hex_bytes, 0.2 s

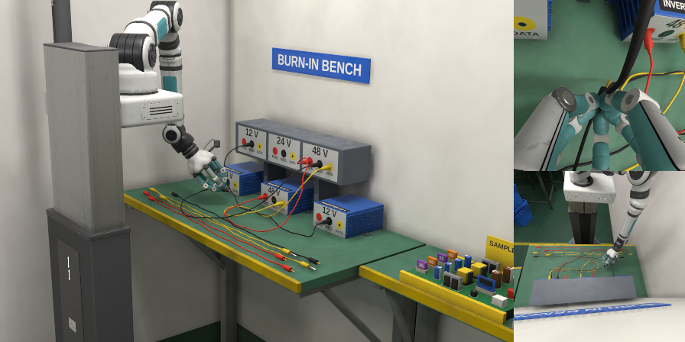R -122 681 2388, 65 76 -1, -25 20 -95, 7, tips 0 -11 146, 10 -3 145, 6 8 145, -6 12 146, -11 -5 146. Base. Camera 752, 0 25 97, 100 -1 0

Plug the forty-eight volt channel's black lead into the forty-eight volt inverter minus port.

9AB8246FF83D7EB7B5FFF800800800800800800800800800800800800800800800800800800
